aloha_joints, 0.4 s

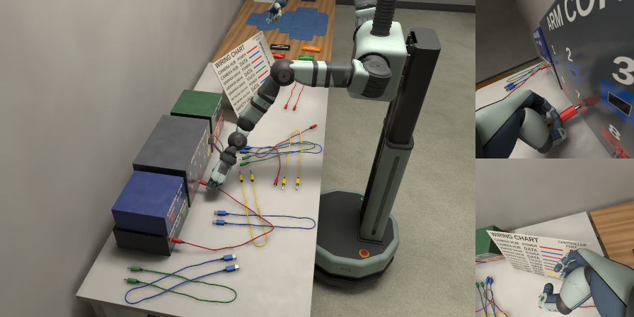R joints 165 29 -20 97 -21 -52 45, 480 -310 1158, -11 84 -53, 65 -35 -68, 14, tips 14 20 90, 14 58 91, 5 37 62, -8 34 56. L joints 99 7 -13 73 25 3 92, 596 462 831, 48 4 -87, 6 -100 -2, 0, tips 14 -30 91, 16 -43 92, 6 -38 53, -8 -35 47. Torso joints 762. Base. Camera 254 1475 1867, 17 -74 -65, -98 -21 -1
[1.729, 0.121, -0.230, 1.271, 0.429, 0.051, 1.603, 0.00, 0.014, -0.030, 0.091, 0.016, -0.043, 0.092, 0.006, -0.038, 0.053, -0.008, -0.035, 0.047, 2.875, 0.512, -0.355, 1.701, -0.370, -0.907, 0.777, 0.18, 0.014, 0.020, 0.090, 0.014, 0.058, 0.091, 0.005, 0.037, 0.062, -0.008, 0.034, 0.056, 0.762, 0.000, 0.000, 0.000]

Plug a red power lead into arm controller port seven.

[1.721, 0.121, -0.229, 1.248, 0.429, 0.037, 1.598, 0.00, 0.015, -0.041, 0.086, 0.018, -0.034, 0.086, 0.006, -0.038, 0.053, -0.008, -0.035, 0.048, 2.873, 0.513, -0.354, 1.699, -0.370, -0.908, 0.777, 0.18, 0.014, 0.020, 0.090, 0.014, 0.058, 0.092, 0.006, 0.036, 0.063, -0.008, 0.034, 0.056, 0.762, 0.000, 0.000, 0.000]
